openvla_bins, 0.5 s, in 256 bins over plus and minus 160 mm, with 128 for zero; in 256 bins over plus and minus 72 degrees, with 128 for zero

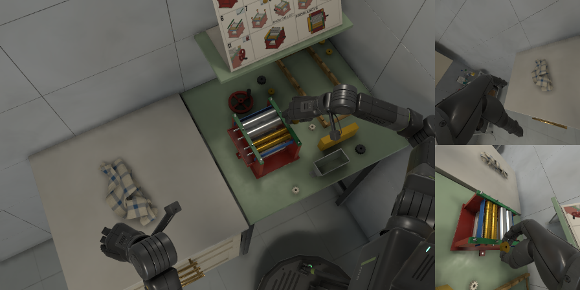R 265 -85 1299, 4 18 98, -100 -4 4, 19, tips 15 30 124, 24 64 126, 6 64 125, -10 43 56, -22 42 51. L -201 237 935, 3 42 91, 89 40 -22, 96, tips 15 12 123, 21 -106 124, 4 -106 125, -13 -107 122, -28 -104 102. Base. Camera 1329, -3 -42 -91

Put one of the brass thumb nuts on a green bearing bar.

68 190 104 126 115 100 11 128 130 128 128 127 128 128 127 128 128 128 128 128 128 128 128 128 128 128 128 128 255 128 128 128 128 128 128 128 128 128 128 128 128 128 128 128 128 128 128
